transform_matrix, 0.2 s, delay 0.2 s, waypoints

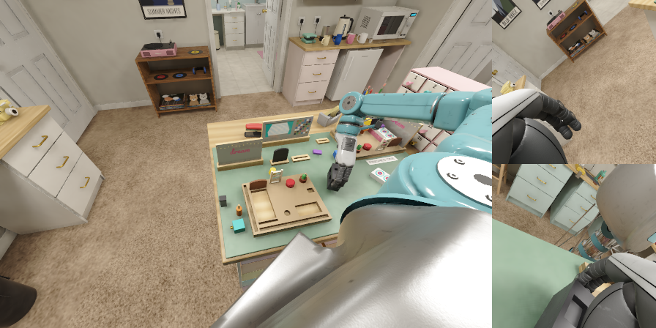R 206 -539 64, 0 0 -100, -48 88 0, 69, tips 15 6 124, 24 89 125, 7 90 125. L 418 299 196, 0 -1 -100, -94 35 -1, 60, tips 15 -9 125, 24 -84 125, 7 -84 125. Base. Head -42 47. Camera 124 -54 531, 50 -46 -73, -67 -74 0
right matrix: -0.875 -0.484 -0.003 0.206 -0.484 0.875 -0.001 -0.539 0.003 0.001 -1.000 0.064; gripper: 0.069; thumb: 0.015 0.006 0.124; index: 0.024 0.089 0.125; middle: 0.007 0.090 0.125
left matrix: -0.348 -0.937 0.003 0.418 -0.937 0.348 -0.009 0.299 0.007 -0.006 -1.000 0.196; gripper: 0.060; thumb: 0.015 -0.009 0.125; index: 0.024 -0.084 0.125; middle: 0.007 -0.084 0.125
base: 0.000 0.000 0.000
head: -0.735 0.822

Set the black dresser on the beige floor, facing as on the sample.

right matrix: -0.949 -0.314 -0.005 0.205 -0.314 0.949 0.000 -0.511 0.005 0.002 -1.000 0.094; gripper: 0.054; thumb: 0.016 0.022 0.123; index: 0.023 0.081 0.125; middle: 0.006 0.083 0.124
left matrix: -0.348 -0.937 0.004 0.418 -0.937 0.348 -0.009 0.300 0.007 -0.007 -1.000 0.195; gripper: 0.059; thumb: 0.015 -0.010 0.125; middle: 0.007 -0.083 0.125
base: 0.000 -0.001 0.000
head: -0.747 0.821
